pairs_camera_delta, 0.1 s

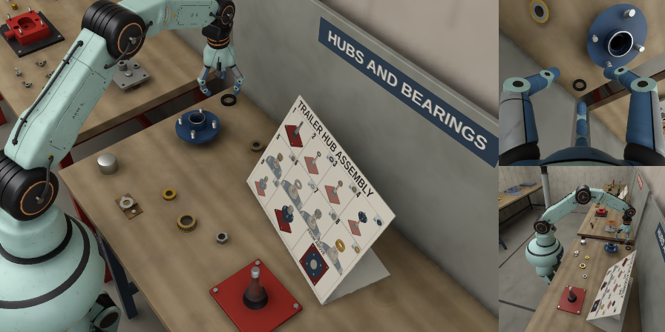R -77 -231 1671, 3 65 76, -87 -36 34, 75, tips 0 -46 147, 40 23 147, -40 23 147. Base. Camera 1242, -1 -67 -75

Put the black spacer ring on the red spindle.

position x=+5 y=-11 z=+53 rotation rx=+1.5 ry=-1.0 rz=-2.5 grip=+1 thumb thumb_x=+0 thumb_y=-1 thumb_z=+0 index index_x=+0 index_y=+0 index_z=+0 middle middle_x=+0 middle_y=+0 middle_z=+0
